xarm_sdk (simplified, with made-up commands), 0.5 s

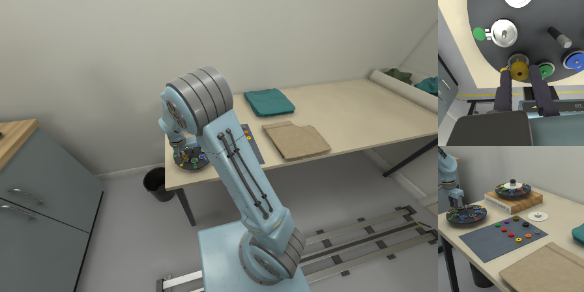R 490 235 76, 1 0 -100, 17 -99 0, 23. Camera 17 167 639, 65 -15 -74, -23 -97 0
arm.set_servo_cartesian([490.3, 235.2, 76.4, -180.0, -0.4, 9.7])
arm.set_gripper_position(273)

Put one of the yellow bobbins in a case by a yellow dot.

arm.set_servo_cartesian([490.0, 235.3, 68.3, -180.6, -0.4, 9.6])
arm.set_gripper_position(4)
